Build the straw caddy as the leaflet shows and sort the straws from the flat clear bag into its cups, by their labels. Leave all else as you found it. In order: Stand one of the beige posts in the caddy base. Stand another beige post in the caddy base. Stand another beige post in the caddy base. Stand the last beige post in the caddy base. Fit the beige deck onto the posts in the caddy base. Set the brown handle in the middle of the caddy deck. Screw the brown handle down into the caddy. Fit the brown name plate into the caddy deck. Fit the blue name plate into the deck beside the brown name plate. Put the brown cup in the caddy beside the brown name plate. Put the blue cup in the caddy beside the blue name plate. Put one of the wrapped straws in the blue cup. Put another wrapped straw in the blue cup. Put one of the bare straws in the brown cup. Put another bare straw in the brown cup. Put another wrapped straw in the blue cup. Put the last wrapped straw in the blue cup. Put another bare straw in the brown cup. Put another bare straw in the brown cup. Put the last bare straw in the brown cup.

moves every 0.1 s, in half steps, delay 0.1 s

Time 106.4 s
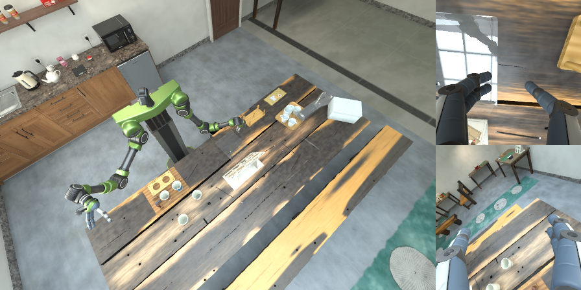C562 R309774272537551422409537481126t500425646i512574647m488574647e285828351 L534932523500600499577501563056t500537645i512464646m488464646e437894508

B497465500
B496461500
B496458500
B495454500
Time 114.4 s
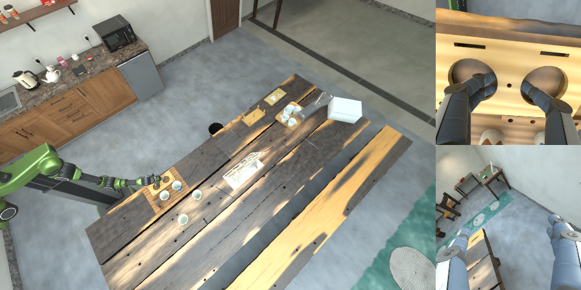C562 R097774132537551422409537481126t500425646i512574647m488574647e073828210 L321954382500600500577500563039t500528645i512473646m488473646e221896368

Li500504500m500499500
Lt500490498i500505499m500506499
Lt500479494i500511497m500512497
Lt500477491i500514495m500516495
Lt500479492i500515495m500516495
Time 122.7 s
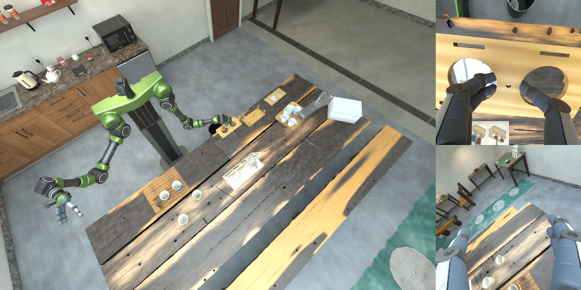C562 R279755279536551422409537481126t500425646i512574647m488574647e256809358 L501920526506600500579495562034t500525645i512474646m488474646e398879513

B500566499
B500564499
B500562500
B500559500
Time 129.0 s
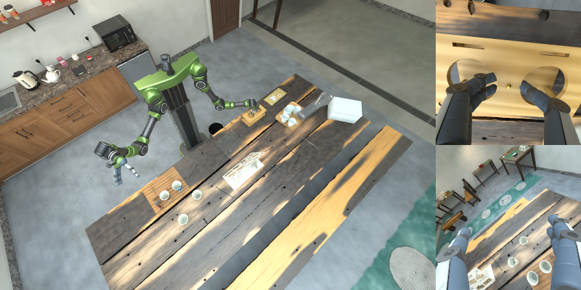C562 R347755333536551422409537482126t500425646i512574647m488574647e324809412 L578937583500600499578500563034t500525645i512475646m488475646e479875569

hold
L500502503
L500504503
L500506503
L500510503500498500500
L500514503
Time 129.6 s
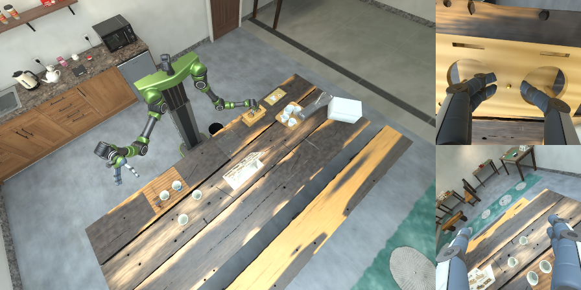C562 R346755333536551422409537482126t500425646i512574647m488574647e323809412 L578937583501600499578500563034t500526645i512475646m488475646e479875569

hold
hold
hold
hold
hold
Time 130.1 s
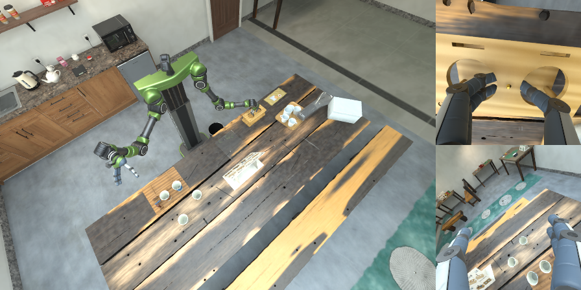C562 R346755333536551422409537482126t500425646i512574647m488574647e324809412 L578937583501600499577500564033t500525645i512475646m488475646e479874569

hold
hold
L497510502
hold
L497508502
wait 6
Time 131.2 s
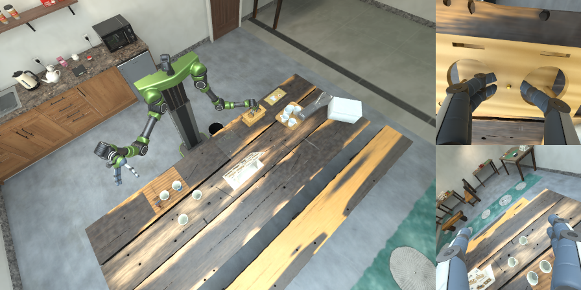C562 R346755333536551422409537482126t500425646i512574647m488574647e323809412 L578937583501600499577500564034t500526645i512475646m488475646e479875569

hold
L498500501
L497500502
L496500501
L496500501
L496500501
L497504502
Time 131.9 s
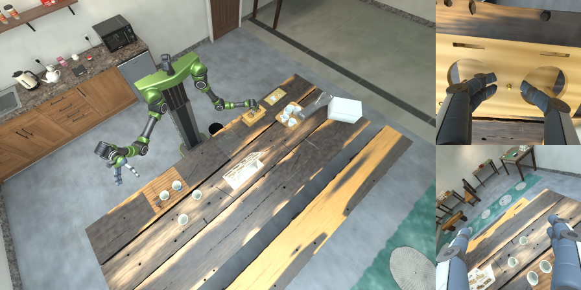C562 R347755333536551422409537482126t500425646i512574647m488574647e323809412 L578937583500600499577500564034t500526645i512475646m488475646e478875569

L498508501
L498512501
L498510501
hold
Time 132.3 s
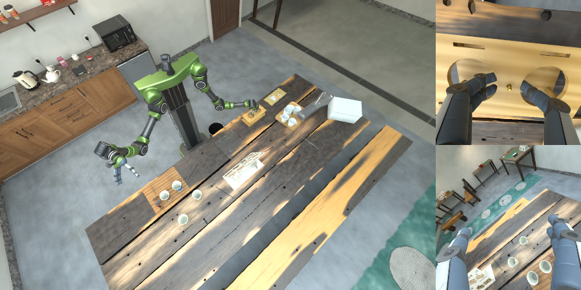C562 R346755333536551422409537482126t500425646i512574647m488574647e323809412 L578938583501600499577500564034t500526645i512475646m488475646e478875569

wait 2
L500506503
Lt500482494i500514496m500515495
Lt500494499i500505499m500505499
Lt500501500i500499500m500499500
Lt500502500i500498500m500498500
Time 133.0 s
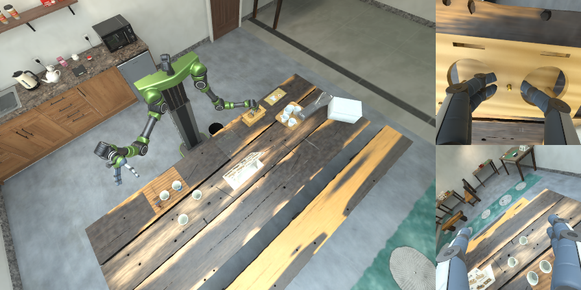C562 R346755333536551422409537482126t500425646i512574647m488574647e323809412 L578938583501600499577500564034t500526645i512475646m488475646e478875569

Lt500503500i500497500m500497500
Lt500504500i500496500m500496500
Lt500508499i500492500m500493500
Lt500506500i500494501
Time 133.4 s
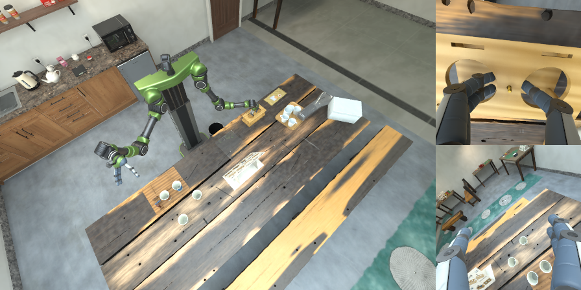C562 R347755333536551422409537482126t500425646i512574647m488574647e323809412 L578939583500600499577500564043t500531646i512471646m488471646e478875569

hold
Lm500498500
Li500499500
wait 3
L500496503t500496500i500504500m500504501
L500482503t500495500i500505500
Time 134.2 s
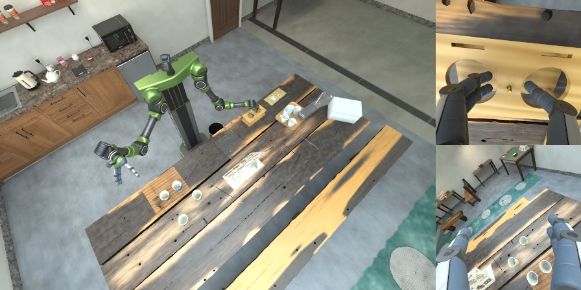C562 R346755333536551422409537482126t500425646i512574647m488574647e323809412 L578939583500600499577500564054t500536646i512465647m488466646e478875569

L497460500500502500500t500495500i500505500m500505500
L488426484506510501500t500496499
L474402462511520502500t500490497i500508498m500508498
L448404426515532504500t500499500i500501500m500501500
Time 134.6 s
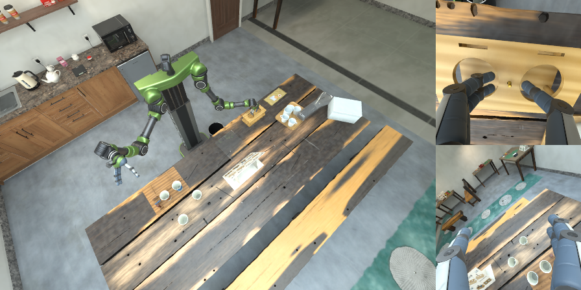C562 R347755333536551422409537482126t500425646i512574647m488574647e323809412 L578933583501600500578500563044t500531645i512470647m488471647e477875569

L425424394518538507500t500502501
L404450369514542509500m500497501
L394470359511542512500
L389482358505542514500
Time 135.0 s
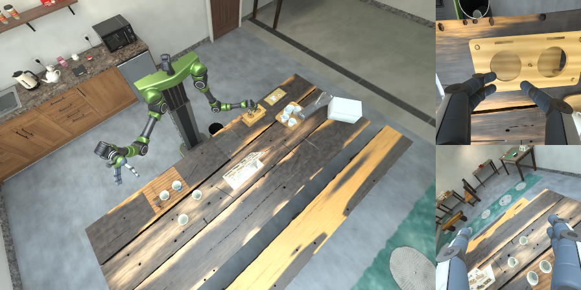C562 R346755333536551422409537482126t500425646i512574647m488574647e323809412 L570921571500600508587496550040t500529645i512472647m488472646e468879564

L386490358502542513500
L384494359499544513500
L384496359498546511500
L383496360497548510500
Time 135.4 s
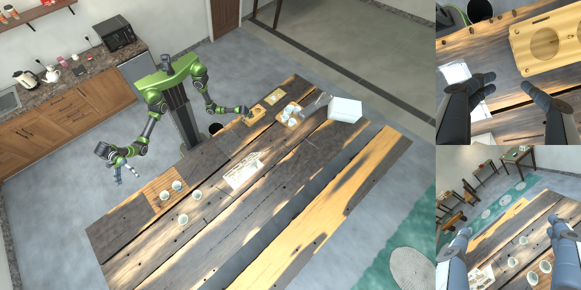C562 R346755333536551422409537482126t500425646i512574647m488574647e323809412 L550917546496599513597501525042t500530646i512471647m488471647e456881562

L381496361496548508500
L376496365495550506500
L373496367494550505500
L373496370491550504500
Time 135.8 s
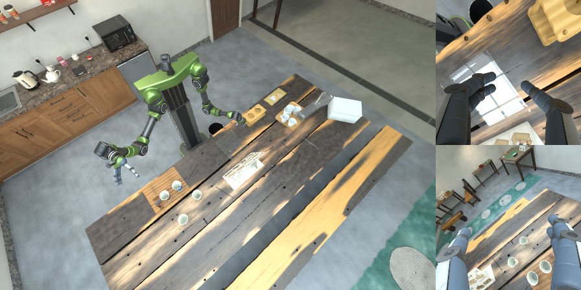C562 R346755333536551422409537482126t500425646i512574647m488574647e323809412 L531916523496599513600505499042t500530646i512471647m488471647e447882563

L373494370488550504500
L371492371487550502500
L373492370485552503500
L373490374484552502500
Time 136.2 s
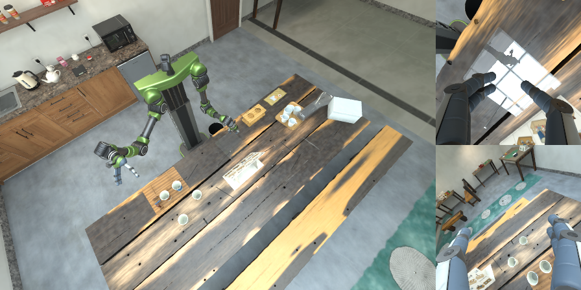C562 R346755333536551422409537482126t500425646i512574647m488574647e324809412 L513915505498599511597505475042t500530646i512471647m488471647e442882566

L379490383484548502500
L400492407486540501500
L424494434488528501500
L454498464493516500500
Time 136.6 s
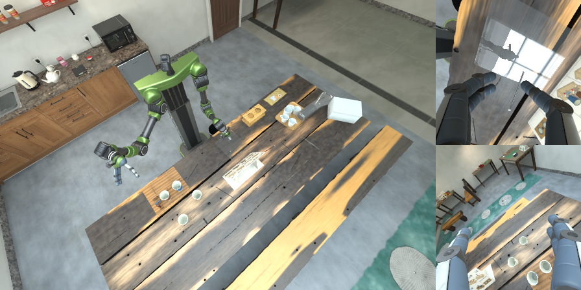C562 R346755333536551422409537482126t500425646i512574647m488574647e324809412 L491913483500600503584502447042t500530646i512471647m488471647e442882566

L478500484496508501500
hold
hold
hold
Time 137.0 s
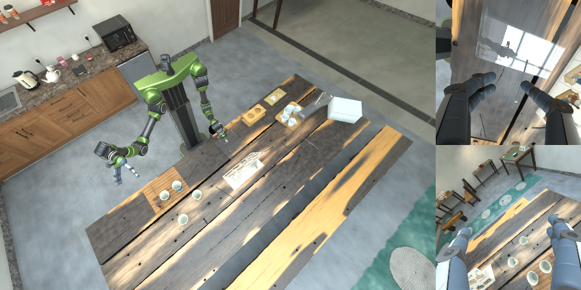C562 R346755333536551422409537482126t500425646i512574647m488574647e324809412 L485913478500600500580500440042t500530646i512471647m488471647e442882566

hold
B500498500
B501495500
L500498503 B501490500
B502486500
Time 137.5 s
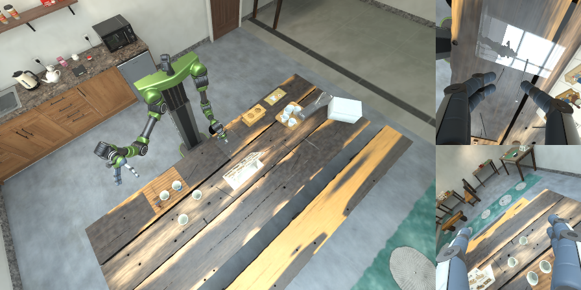C562 R346755333536551422409537482126t500425646i512574647m488574647e323809411 L485913478500600500580500440042t500530646i512471647m488471647e441882565

B502481500
B502477500
B502473500
B503470500
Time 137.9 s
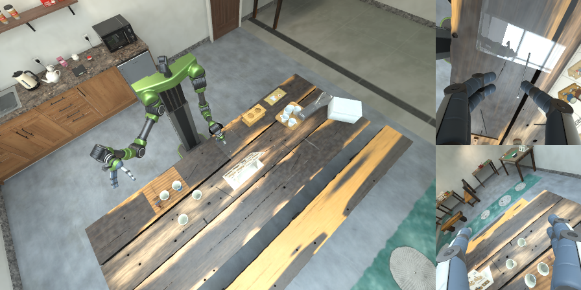C562 R341755327536551422409537482126t500425646i512574647m488574647e318809406 L480913472500600500580500440042t500530646i512471647m488471647e436882560

B504467500
B505463500
B505459500
B505455499
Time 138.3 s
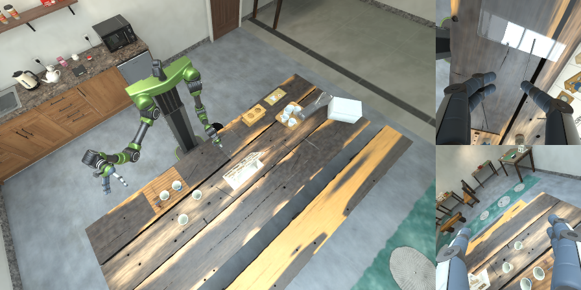C562 R332755319536551422409537482126t500425646i512574647m488574647e308809397 L471913464500600500580500440042t500530646i512471647m488471647e426882551

B505452499
B505450500
B506447500
B506444500
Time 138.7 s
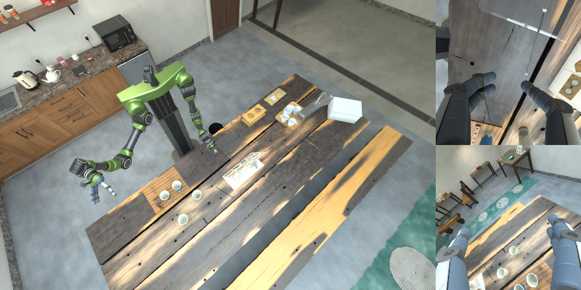C562 R319755306536551422409537482126t500425646i512574647m488574647e294809383 L458913451500600500580500440042t500530646i512471647m488471647e412882537

B506442500
B506440500
B507438499
B507436499
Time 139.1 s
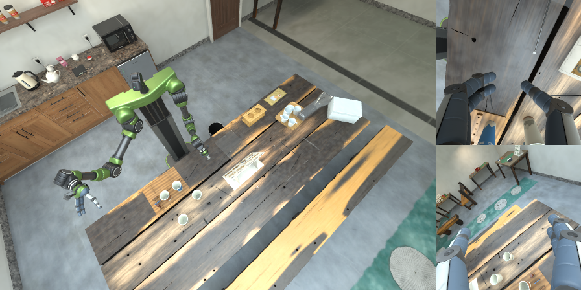C562 R300755287536551422409537482126t500425646i512574647m488574647e277809366 L439913432500600500580500440042t500530646i512471647m488471647e395882520

B507435500
B507434500
B507433500
B507433500
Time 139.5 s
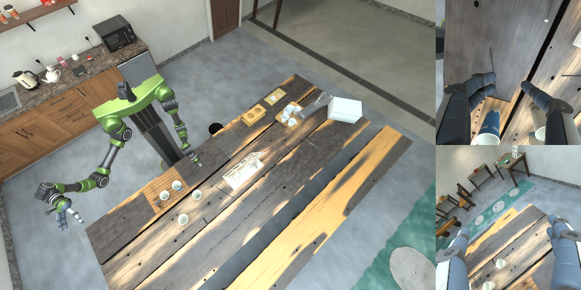C562 R280755269536551422409537482126t500425646i512574647m488574647e258809348 L420913413500600500580500440042t500530646i512471647m488471647e376882501

B508432500
B508432499
B507432499
B507433500
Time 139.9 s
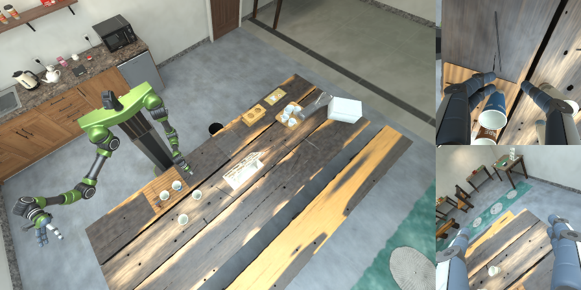C562 R262755252536551422409537482126t500425646i512574647m488574647e237809328 L402913396500600500580500440042t500530646i512471647m488471647e356882481

B507434500
B507435500
B507436500
B507437500
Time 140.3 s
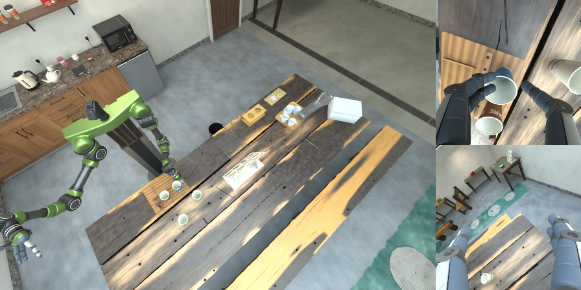C562 R240755230536551422409537482126t500425646i512574647m488574647e217809309 L380913374500600500580500440042t500530646i512471647m488471647e336882462

B507439499
B507441499
B506443500
B506445500
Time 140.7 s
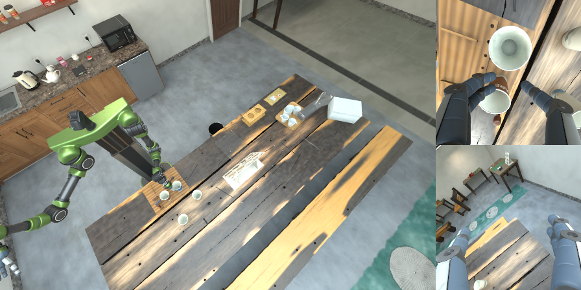C562 R221755212536551422409537482126t500425646i512574647m488574647e199809291 L361913356500600500580500440042t500530646i512471647m488471647e318882444

B505448500
B505451500
B505455500
B505458500
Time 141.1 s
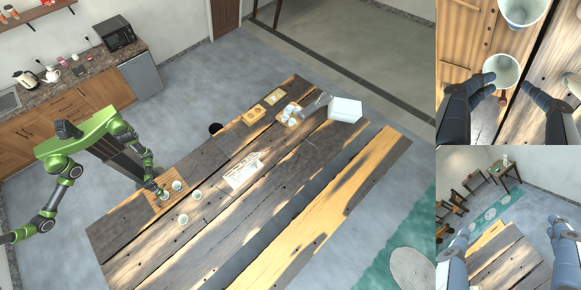C562 R207755198536551422409537482126t500425646i512574647m488574647e183809276 L347913343500600500580500440042t500530646i512471647m488471647e302882429

B504461499
B504464500
B504468500
B503472500
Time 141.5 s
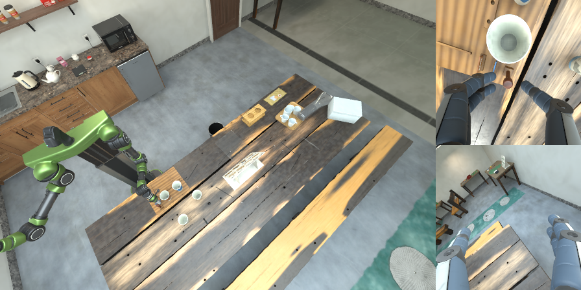C562 R194755185536551422409537482126t500425646i512574647m488574647e171809264 L334913329500600500580500440042t500530646i512471647m488471647e290882418

B502476500
B502480500
B502484500
B502488500
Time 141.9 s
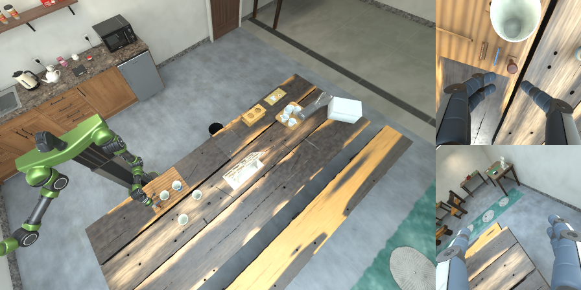C562 R187755178536551422409537482126t500425646i512574647m488574647e164809257 L327913323500600500580500440042t500530646i512471647m488471647e283882410

B501493500
hold
hold
hold
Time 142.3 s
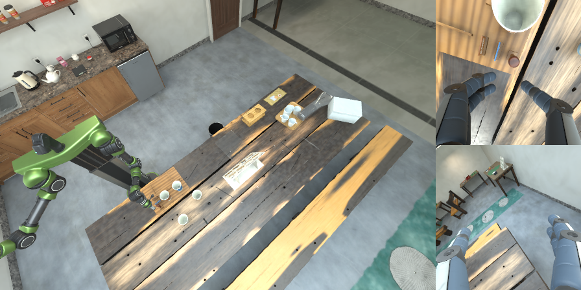C562 R184755175536551422409537482126t500425646i512574647m488574647e162809254 L324913319500600500580500440042t500530646i512471647m488471647e281882408

L514500509500498500500
L525504514500498497500
L532516516
L529528516500498500500
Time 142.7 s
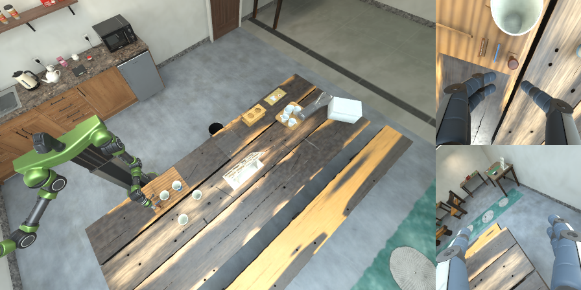C562 R184755176536551422409537482126t500425646i512574647m488574647e162809254 L325913320500600500580500440042t500530646i512471647m488471647e281882408

L519530513
L510526510
L504516505
hold
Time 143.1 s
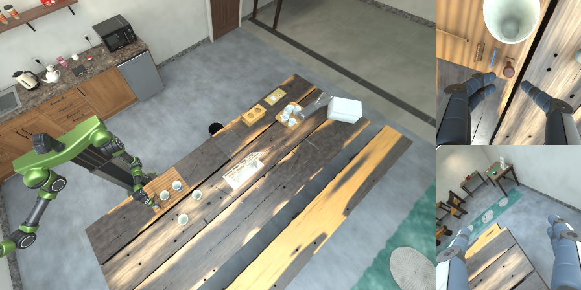C562 R184755175536551422409537482126t500425646i512574647m488574647e162809254 L329918322500600500581500441042t500530646i512471647m488471647e280882409

hold
hold
hold
hold
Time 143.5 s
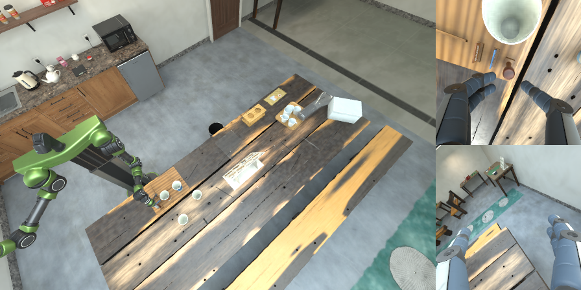C562 R184755175536551422409537482126t500425646i512574647m488574647e162809254 L329919322500600500581500441042t500530646i512471647m488471647e280882409

L502518503
L504538502
L504560502
L504566502
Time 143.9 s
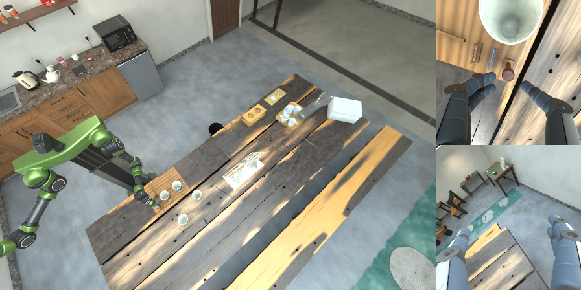C562 R184755175536551422409537482126t500425646i512574647m488574647e162809254 L330922322500600500581500441042t500530646i512471647m488471647e280882410

L502556503
L501538502
L500520503
hold
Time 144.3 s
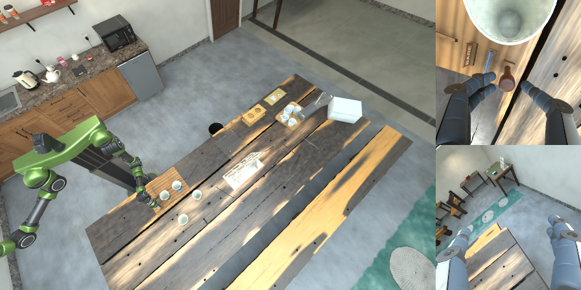C562 R184755175536551422409537482126t500425646i512574647m488574647e162809254 L330931322500600500581500441042t500530646i512471647m488471647e279882410

hold
Lt500496500i500504500m500504500
Lt500495500i500505500m500505500
Lt500495500i500505500m500505500
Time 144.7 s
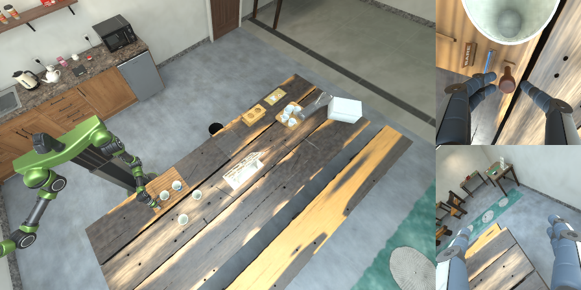C562 R184755175536551422409537482126t500425646i512574647m488574647e162809254 L330931322500600500581500441038t500528646i512473647m488473647e279882411

Lt500495500i500505500m500505500
Lt500495500i500505500m500505500
Lt500495500i500505500m500505500
Lt500495500i500505500m500505500
